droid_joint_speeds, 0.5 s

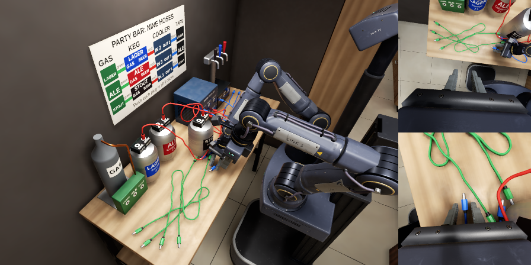R joints -29 57 -1 104 10 11 -59, 421 100 802, 10 41 -91, 97 -23 0, 31. L joints -3 -27 -2 107 -21 84 0, 276 330 1163, 26 1 -97, 4 -100 0, 31. Torso joints 499. Base. Camera 106 814 1759, 36 -64 -68, -86 -50 1

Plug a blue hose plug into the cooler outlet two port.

[0.01, 0.02, 0.00, -0.01, 0.00, -0.01, -0.01, 1.00, 0.00, 0.00, 0.00, 0.00, 0.00, 0.00, 0.00, 0.72, 0.000, 0.000, 0.000, 0.000]
